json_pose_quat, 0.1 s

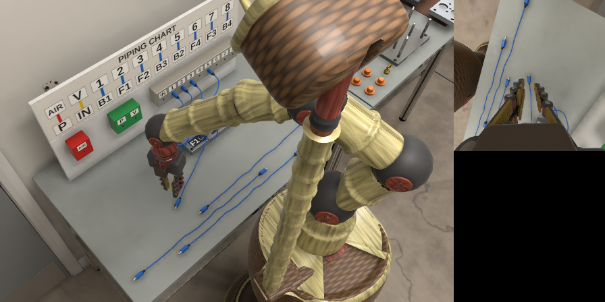R 360 285 138, 0 -1 -100, 78 63 -1, 23. Base. Camera -272 497 1287, 48 -30 -83, -50 -87 2
{"arm": {"position": [0.360, 0.285, 0.138], "rotation": [0.004, 0.432, 0.902, -0.005], "gripper": 0.023}, "base": [0.000, 0.000, 0.000]}

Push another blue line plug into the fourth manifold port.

{"arm": {"position": [0.360, 0.285, 0.095], "rotation": [0.002, 0.435, 0.900, -0.002]}}
